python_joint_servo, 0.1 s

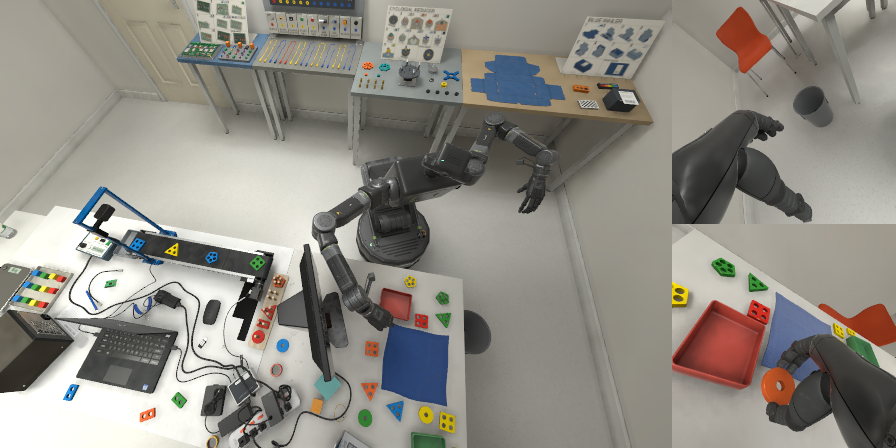R joints -44 117 66 78 125 -63 -42, 612 -369 85, 0 0 -100, 65 76 0, 45, tips 14 17 124, 24 77 125, 6 77 125, -10 43 56, -22 42 51. L joints 105 140 -74 127 123 -68 -39, 248 472 73, 0 0 -100, -91 42 0, 96, tips 15 12 123, 21 -106 124, 4 -106 125, -13 -107 122, -28 -104 102. Torso joints 86. Base. Camera 727 -533 1163, -46 8 -88, 22 97 -3
right.servo_j([-0.772, 2.042, 1.157, 1.363, 2.181, -1.106, -0.730])
right.gripper.move(0.045)
right.move_thumb(0.014, 0.017, 0.124)
right.move_index(0.024, 0.077, 0.125)
right.move_middle(0.006, 0.077, 0.125)
right.move_ring(-0.010, 0.043, 0.056)
right.move_little(-0.022, 0.042, 0.051)
left.servo_j([1.834, 2.435, -1.297, 2.214, 2.148, -1.192, -0.686])
left.gripper.move(0.096)
left.move_thumb(0.015, 0.012, 0.123)
left.move_index(0.021, -0.106, 0.124)
left.move_middle(0.004, -0.106, 0.125)
left.move_ring(-0.013, -0.107, 0.122)
left.move_little(-0.028, -0.104, 0.102)
torso.move(0.086)
base.move(0.000, 0.000, 0.000)

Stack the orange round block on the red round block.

right.servo_j([-0.667, 2.001, 1.107, 1.497, 2.061, -1.054, -0.460])
right.gripper.move(0.030)
right.move_thumb(0.015, 0.032, 0.121)
right.move_index(0.023, 0.069, 0.124)
right.move_middle(0.006, 0.069, 0.124)
right.move_ring(-0.010, 0.044, 0.056)
right.move_little(-0.022, 0.042, 0.050)
